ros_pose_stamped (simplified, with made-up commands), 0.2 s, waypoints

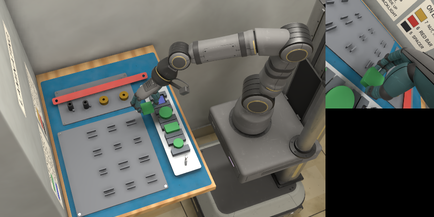R 420 -58 880, 1 0 -100, 100 -2 1, 32, tips 13 17 104, 20 61 105, 6 61 106. Base. Camera 614 655 1980, -18 -52 -83, -94 33 0
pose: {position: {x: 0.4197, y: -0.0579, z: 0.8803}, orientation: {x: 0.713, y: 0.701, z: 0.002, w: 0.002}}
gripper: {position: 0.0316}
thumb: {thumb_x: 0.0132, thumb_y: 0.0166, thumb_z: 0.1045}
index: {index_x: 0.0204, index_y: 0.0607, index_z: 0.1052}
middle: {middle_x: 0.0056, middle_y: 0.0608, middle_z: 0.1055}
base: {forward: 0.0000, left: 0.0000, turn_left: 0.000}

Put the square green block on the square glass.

pose: {position: {x: 0.3733, y: -0.0850, z: 0.8767}, orientation: {x: 0.709, y: 0.705, z: 0.000, w: -0.001}}
gripper: {position: 0.0171}
thumb: {thumb_x: 0.0136, thumb_y: 0.0268, thumb_z: 0.1026}
index: {index_x: 0.0195, index_y: 0.0553, index_z: 0.1046}
middle: {middle_x: 0.0054, middle_y: 0.0560, middle_z: 0.1039}
base: {forward: 0.0001, left: -0.0002, turn_left: 0.000}
